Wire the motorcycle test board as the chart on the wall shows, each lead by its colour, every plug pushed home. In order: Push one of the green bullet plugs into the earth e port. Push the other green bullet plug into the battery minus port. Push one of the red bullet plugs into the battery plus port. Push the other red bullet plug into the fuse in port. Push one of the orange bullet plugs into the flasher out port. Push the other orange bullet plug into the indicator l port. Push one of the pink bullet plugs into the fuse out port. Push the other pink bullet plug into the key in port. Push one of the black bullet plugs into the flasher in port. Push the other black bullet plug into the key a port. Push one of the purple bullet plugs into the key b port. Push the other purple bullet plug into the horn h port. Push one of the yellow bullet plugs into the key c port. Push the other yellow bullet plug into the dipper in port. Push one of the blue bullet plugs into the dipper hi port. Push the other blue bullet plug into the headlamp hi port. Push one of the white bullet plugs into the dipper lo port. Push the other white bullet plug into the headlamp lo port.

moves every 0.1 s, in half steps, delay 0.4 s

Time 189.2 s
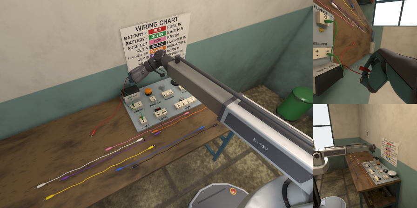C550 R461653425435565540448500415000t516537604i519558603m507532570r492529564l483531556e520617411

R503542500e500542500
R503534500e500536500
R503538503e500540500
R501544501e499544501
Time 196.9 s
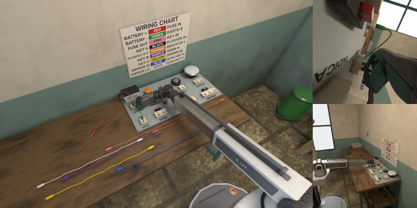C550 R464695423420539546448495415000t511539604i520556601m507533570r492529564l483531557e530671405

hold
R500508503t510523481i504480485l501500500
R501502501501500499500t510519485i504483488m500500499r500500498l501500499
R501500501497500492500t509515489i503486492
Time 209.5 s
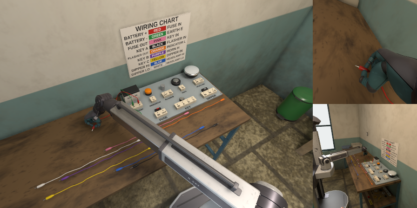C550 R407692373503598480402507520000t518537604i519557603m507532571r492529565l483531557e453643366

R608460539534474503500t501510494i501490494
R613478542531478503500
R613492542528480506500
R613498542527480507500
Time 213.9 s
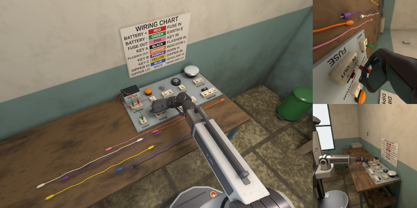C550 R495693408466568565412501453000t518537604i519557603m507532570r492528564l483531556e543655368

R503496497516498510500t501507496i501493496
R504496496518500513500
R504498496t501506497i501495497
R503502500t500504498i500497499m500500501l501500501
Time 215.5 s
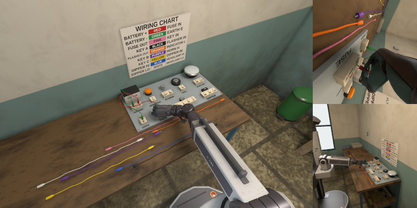C550 R497692405457542580412500452000t518537604i519557603m507533577r491530570l483531562e549663357

hold
Rt501505497i501495497m500500499r499500499
Rt501507496i501494496m500500497r499500496l501500498
Rm500499496r499499496l501500497
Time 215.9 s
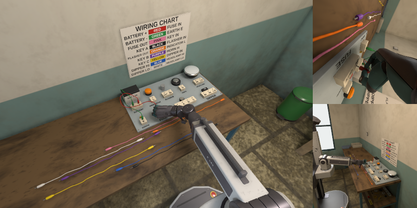C550 R497692404457542580412500452000t518537604i519557603m507533578r492530570l483531562e550663356

Ri501494497m500499496r500499496l501500497
Rm500499496r500500496l501500497
Rr500500496
R501502499m500500497
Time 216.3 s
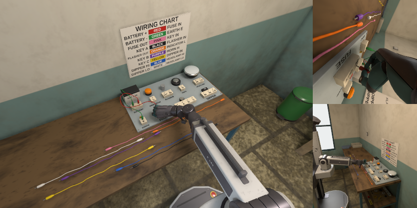C550 R497692404457542580412500452000t518537604i519556603m507533576r492530569l483531561e550663356

R501504499
R500506500t501508495r500500498
R500508503
R500510503t502509494i502493495
R499510501t502511494i502491495
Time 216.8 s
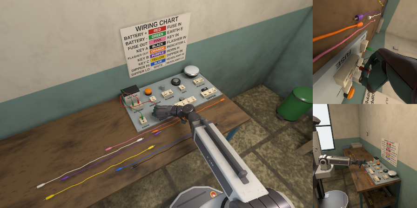C550 R497692404457542580412500452000t518537604i519556603m507532572r492529565l483531558e550663356

R499508501t503512493i502490494
Rt503513492i501489493
Rt503514491i501487491
Rt502511493i502491495m500500499l500500499
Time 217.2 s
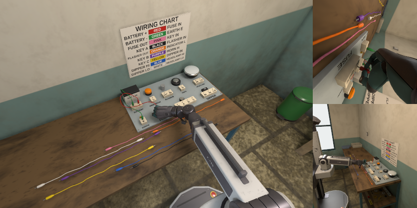C550 R497693404457542580412500452000t517537604i520556603m507532570r492529564l483531557e550664355

Rt502512492i502491494
Rt502515490i502489493l501500500
R503500500t502515489i501489492
hold
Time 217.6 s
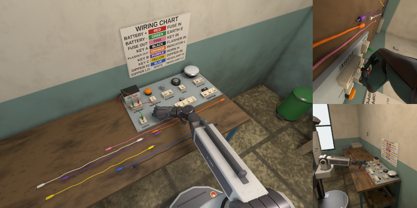C550 R497694404457542580412500452000t518537605i519556603m507532570r492529564l483531557e550665355

R503502500t502512491i501493496
R501504501t502508494i500497499
R500506500t502509493
R497506500t502511492i501495498
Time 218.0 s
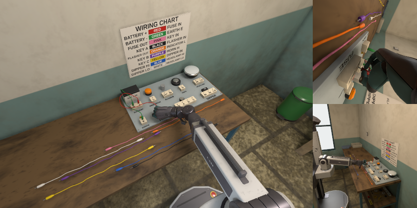C550 R497694403457542580412500452000t518537606i520555603m507532570r492529564l483531556e550665355

R499504501t501509493i501495497
R500504503t501508494i501495497
R500506503t501507495
R500506503t502508495i502493496
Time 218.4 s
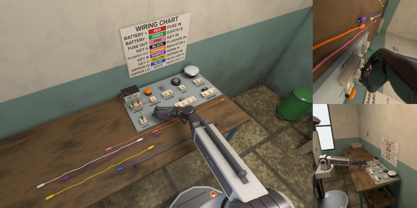C550 R498694403457542580412500452000t519537605i519556603m507532570r493529564l483531556e550665355

Rt501507496i501494496
Rt500505498i501495497
Rt499506498i500494496
Rt500507497i501493496
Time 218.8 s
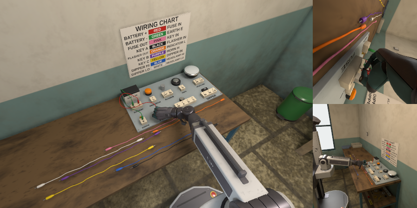C550 R497695403457542580412500452000t518538604i519557604m507532570r493529564l483531556e550666355

Rt501508496i502492495
Rt501510495i502491494
Rt501511493i502489492
Rt501509495i502491494m500500499r499500498l500500499
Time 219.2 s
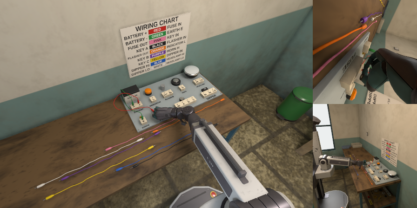C550 R497695403457542580412500452000t519542602i520553602m507532570r493529564l483531556e550666355

Rt500503498i501496497m500499498r499499497l500500498
Rt500498501i500501500
Rt500497501i500502500m500500501r500500501l500500501
Rt500493503i499507501m500501509r500500503l501500506
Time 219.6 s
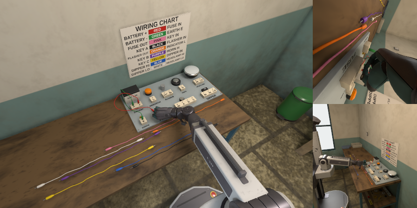C550 R497695403457542580412500452000t518543602i520552602m507532569r493529564l483531556e550666355

Rt499490502i498511502m499503515r500501509l501500510
Rt500490501i499511503m499503512r499503514l500502513
Ri499507502
Rm500501503r499502505
R503492500494500497500m500501503r500501502
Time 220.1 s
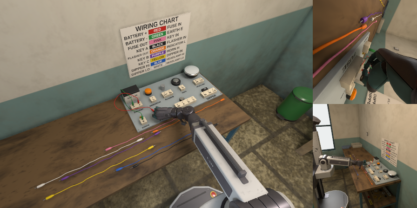C550 R497695403457542580412500452000t518540604i520555602m507532571r492528563l482530556e550666355

R504480499486500492500t500500499m500501503l500500502
R508460494475500486500m500501503
R511440486465500482500t500501500m500501502
R514432477462500479500
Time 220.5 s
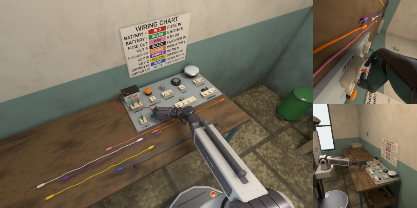C550 R497695403457542580412500452005t518530605i518566605m506535583r491531577l482532568e550666355

R514438469463500480500
R511458475476500487500
R506482489490500496500
hold
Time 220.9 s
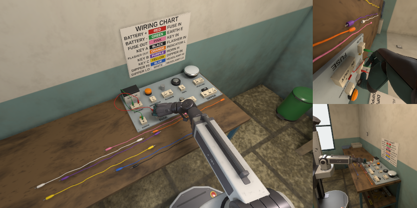C550 R499688401461559571412500452006t518530604i518566605m506536586r491531578l482532570e549654358

hold
R499500501500500500500
hold
R501496501
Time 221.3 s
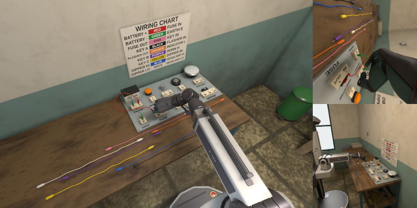C550 R502679395468574559412500452005t518531604i518566605m506536586r491531578l482532570e548641358

R501488501e500488500
R501474501e500474500
R500462503e499462501
R500452503e499452501
R501450501e500450500
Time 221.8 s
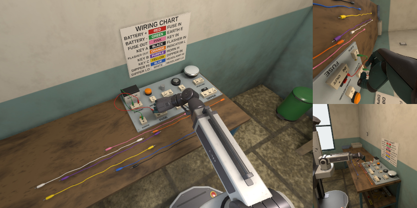C550 R502679395468574559412500452005t518531604i518566605m506536586r491531578l482532570e548641358

R501452501e500452500
R501454501e500454500
R499456501e499456501
R499456501e499456501
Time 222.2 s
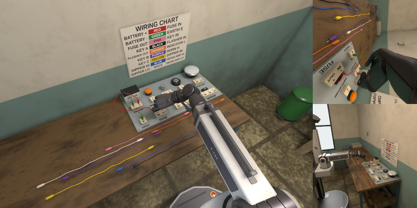C550 R502671395468574559412500452005t518531604i518566605m506536586r491531578l482532570e548633359

R500454503e500454500
R501458501e500456500
R501460501e500458500
R501458501e500456500
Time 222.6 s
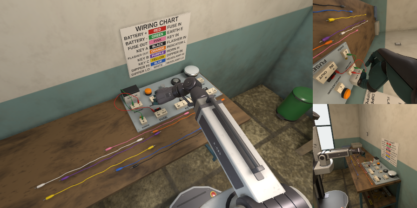C550 R502660395468574559412500452005t518531604i518566605m506536586r491531578l482532570e548623358

R500456503e500456500
R500460503e499458501
R501470501e500466500
R501482501
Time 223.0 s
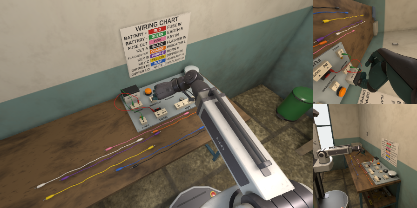C550 R502652395468574559412500452005t518531604i518566605m506536586r491531578l482532570e548613358

hold
hold
B500502500
B499511500
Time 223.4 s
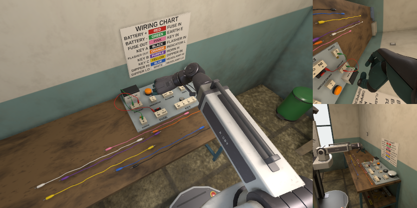C550 R502643395468574559412500452005t518531604i518566605m506536586r491531578l482532570e548605358

R499500501 B498525500
B497537500
B496546500
B496551500
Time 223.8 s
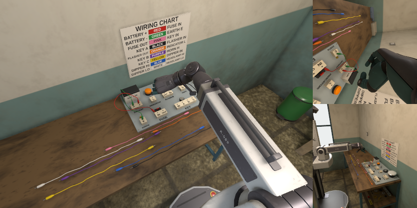C550 R502642395468574559412500452005t518531604i518566605m506536586r491531578l482532570e548604358

B496552500
B496549500
B496542500
B497532500
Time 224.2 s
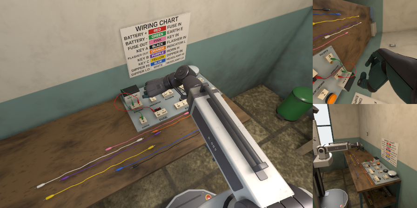C550 R489642388468574559412500452005t518531604i518566605m506536586r491531578l482532570e535604351

B499519500
hold
hold
hold
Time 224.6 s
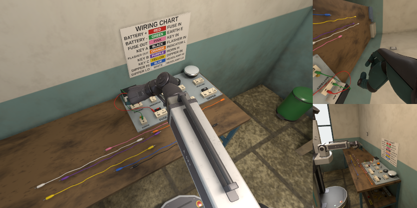C550 R472642379468574559412500452005t518531604i518566605m506536586r491531578l482532570e517604341

hold
hold
hold
hold
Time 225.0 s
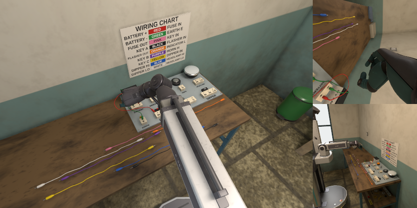C550 R466642376468574559412500452005t518531604i518566605m506536586r491531578l482532570e513604339

R511500525499490496500
R524504552497480492500
R533520572494478486500
R537540579489480480500
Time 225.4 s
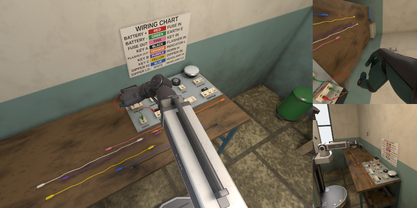C550 R466642376468574559412500452005t518531604i518566605m506536586r491531578l482532570e513604339

R538562581482484473500
R536576575477490469500
R531586568472496466500
R528588562469500463500
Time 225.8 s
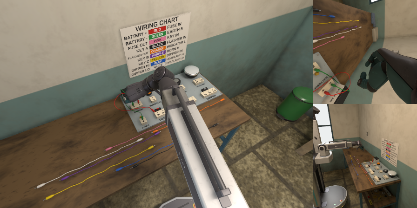C550 R470644385466577554418504443005t518531604i518567605m506536586r491531578l482532570e515603353

R526588557467504462500
R524588552466504460500
R521588547469504463500
R521588544470504468500
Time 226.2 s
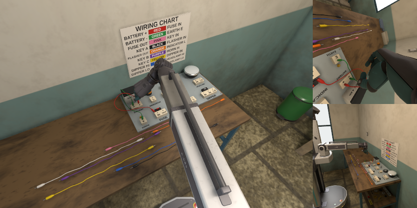C550 R478660400480591537425510434005t518531604i518567605m506536586r491531578l482532570e512610378

R517572534479504476500
R510554524487502484500
R504530513493502490500
R503514506
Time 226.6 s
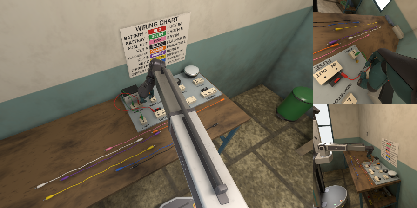C550 R485679410507599513427514433005t518531604i518566605m506536586r491531578l482532570e505624401

hold
hold
hold
hold
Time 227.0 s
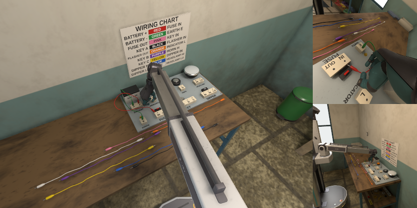C550 R488691416520598501428516433005t518531604i518567605m506536586r491531578l482532570e501635413

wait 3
R506522486497498500500
R510548473497496500500
R510562476500496500500
R506560489
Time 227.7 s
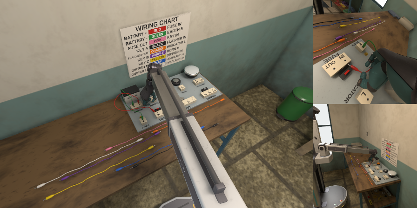C550 R488692416521598501427516433005t518531604i518567605m506536586r491531578l482532570e501636413

R501548496
R500530500
R501516501
Rt500502500i499501502
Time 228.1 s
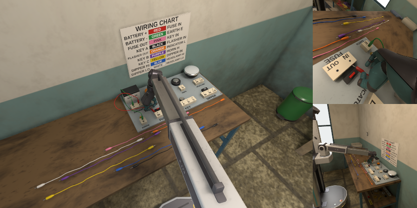C550 R489702411521598500429515431005t518531604i518567605m506536586r491531578l482532570e502643410

R504512504t500504500i500500503
hold
Rt500504500i500500503
Ri499499503
